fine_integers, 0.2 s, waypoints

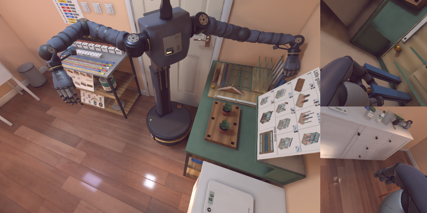R 160 -620 358, 0 0 -100, 100 0 0, 96, tips 15 -12 123, 21 106 124, 4 106 125, -13 107 122, -28 104 102. L 530 629 159, 13 11 -99, -65 76 0, 5, tips 15 -33 125, 16 -64 126, 6 -43 74, -10 -40 66, -22 -39 60. Base. Camera 872 -435 913, -57 23 -79, 46 88 -8
15994,-62000,35808,-22183,-22232,24,9600,1496,-1207,12305,2111,10568,12423,396,10634,12532,-1254,10671,12162,-2815,10437,10222,52962,62917,15949,-10342,27970,916,544,1543,-3303,12509,1561,-6352,12580,631,-4342,7391,-1019,-4011,6599,-2155,-3927,5986,0,0,0

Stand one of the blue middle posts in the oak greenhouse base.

15997,-62004,35817,-22182,-22230,23,9600,1492,-1200,12307,2113,10562,12425,393,10631,12533,-1256,10666,12164,-2816,10434,10224,52971,62923,15926,-10342,27973,916,0,1643,-4603,12009,1761,-5052,12080,631,-4342,7091,-1019,-4011,6300,-2055,-3927,5686,-1,1,1
